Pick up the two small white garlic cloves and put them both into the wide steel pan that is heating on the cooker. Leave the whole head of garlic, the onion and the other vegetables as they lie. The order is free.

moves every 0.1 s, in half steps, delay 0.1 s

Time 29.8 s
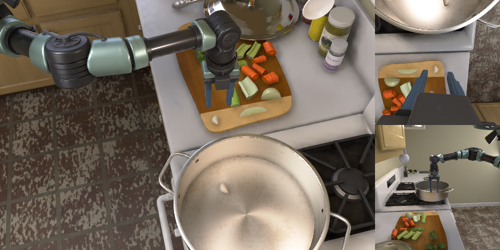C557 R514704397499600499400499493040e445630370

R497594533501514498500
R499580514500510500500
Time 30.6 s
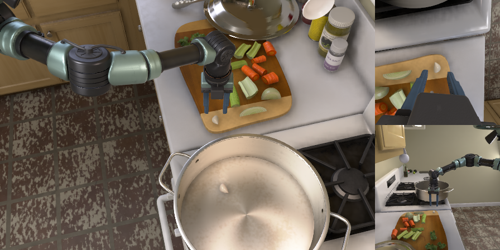C557 R514726406500600499400500503040e449641374

hold
R500524503501500498497
R501550506501498498500
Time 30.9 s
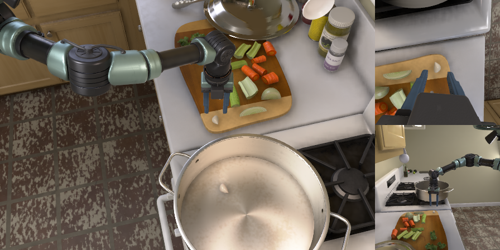C557 R514726406500600500400500503040e449641374

R499556507500498500497
R499548504500498500500
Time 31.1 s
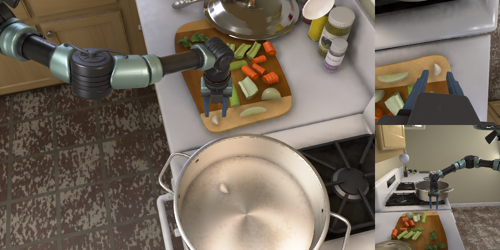C557 R514733407500600500400500502035e450644374

R500538500500498500497
R500526500
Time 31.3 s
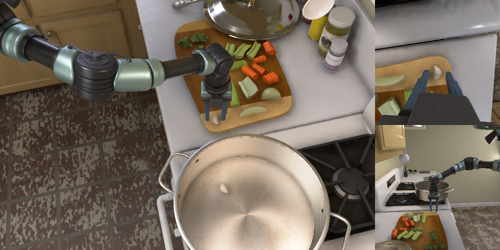C557 R514738407500600500400500502032e451647375

R500512500
hold
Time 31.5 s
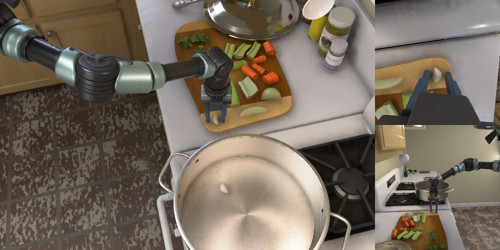C557 R514740407500600500400500501032e451649376

hold
R500500500500500500497
